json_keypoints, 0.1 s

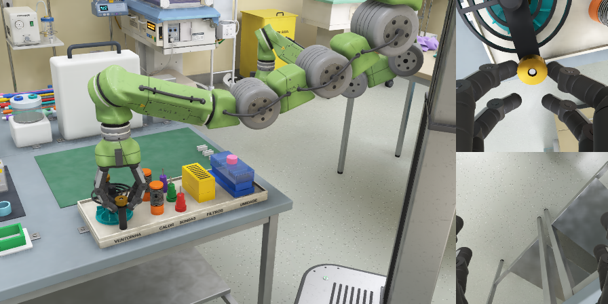R 443 -194 68, 0 0 -100, 1 100 0, 126, tips 18 -74 147, 18 74 147, -18 74 147, -18 -74 147. L 562 562 97, -5 7 -100, -83 -57 0, 25, tips 18 20 147, 18 -21 148, -18 -18 146, -18 19 146. Base. Camera 67 1344 650, 28 -86 -43, -95 -32 3
{"right": {"points": [443.3, -193.9, 187.5, 442.2, -267.0, 67.6, 443.4, -120.9, 67.5], "thumb": [18.4, -73.8, 146.7], "index": [18.4, 73.7, 146.7], "middle": [-18.4, 73.7, 146.7], "ring": [-18.4, -73.7, 146.7]}, "left": {"points": [567.8, 553.4, 216.9, 543.1, 549.3, 97.4, 580.0, 574.6, 97.3], "thumb": [18.5, 20.1, 147.3], "index": [18.4, -20.6, 147.6], "middle": [-18.4, -18.2, 146.4], "ring": [-18.4, 18.5, 146.3]}, "base": [0.0, 0.0, 0.000]}

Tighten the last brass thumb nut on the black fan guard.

{"right": {"points": [443.3, -194.2, 187.5, 442.2, -267.1, 67.5, 443.4, -121.0, 67.6]}, "left": {"points": [570.3, 554.6, 216.4, 554.5, 562.1, 96.9, 580.9, 567.5, 96.8], "thumb": [18.5, 3.2, 139.7], "index": [18.4, 3.3, 136.0], "middle": [-18.4, 2.3, 136.4], "ring": [-18.4, -1.9, 136.4]}, "base": [-0.1, 0.1, 0.000]}
